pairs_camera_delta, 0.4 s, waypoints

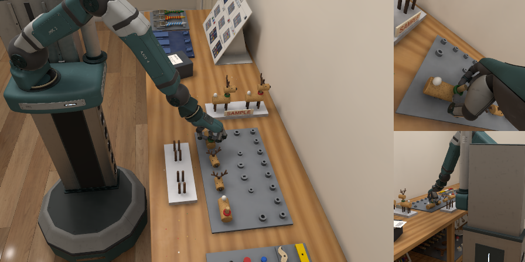R 52 38 1161, -1 71 71, 98 15 -14, 11, tips 17 28 106, 18 64 108, 6 45 65. Base. Camera 1707, 2 -71 -71

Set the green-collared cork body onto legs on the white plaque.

position x=+2 y=-48 z=-47 grip=+8 thumb thumb_x=+0 thumb_y=-5 thumb_z=+0 index index_x=-1 index_y=+7 index_z=-1 middle middle_x=+0 middle_y=-1 middle_z=+9 | base forward=+0 left=+0 turn_left=+0.0
